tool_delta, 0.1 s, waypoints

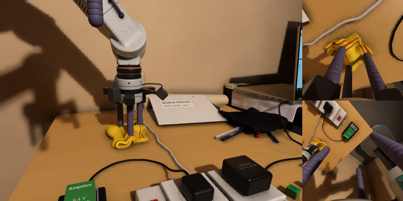R -109 -39 167, 0 100 0, 31 0 -95, 116. L -56 220 450, 0 100 0, 12 0 -99, 47. Camera 242, 0 27 96, 100 -2 0

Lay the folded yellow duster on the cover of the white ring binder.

R500500500500500500500 L505505506500499500490
